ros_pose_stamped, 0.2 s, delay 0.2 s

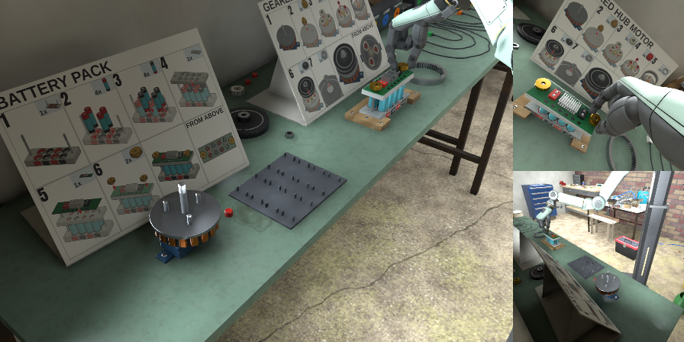R 678 206 101, 1 0 -100, 52 85 0, 0, tips 4 44 149, 36 71 150, 8 54 84, -14 50 75. Base. Camera -537 393 642, 79 12 -60, 14 -99 -1
pose: {position: {x: 0.6777, y: 0.2062, z: 0.1008}, orientation: {x: 0.270, y: 0.963, z: -0.001, w: 0.003}}
gripper: {position: 0.0000}
thumb: {thumb_x: 0.0043, thumb_y: 0.0445, thumb_z: 0.1486}
index: {index_x: 0.0355, index_y: 0.0709, index_z: 0.1501}
middle: {middle_x: 0.0083, middle_y: 0.0543, middle_z: 0.0835}
ring: {ring_x: -0.0139, ring_y: 0.0501, ring_z: 0.0746}
base: {forward: 0.0000, left: 0.0000, turn_left: 0.000}

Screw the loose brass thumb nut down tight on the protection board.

pose: {position: {x: 0.6777, y: 0.2061, z: 0.1005}, orientation: {x: 0.270, y: 0.963, z: -0.001, w: 0.003}}
thumb: {thumb_x: 0.0153, thumb_y: 0.0449, thumb_z: 0.1474}
index: {index_x: 0.0268, index_y: 0.0701, index_z: 0.1490}
middle: {middle_x: 0.0083, middle_y: 0.0543, middle_z: 0.0827}
ring: {ring_x: -0.0139, ring_y: 0.0501, ring_z: 0.0747}
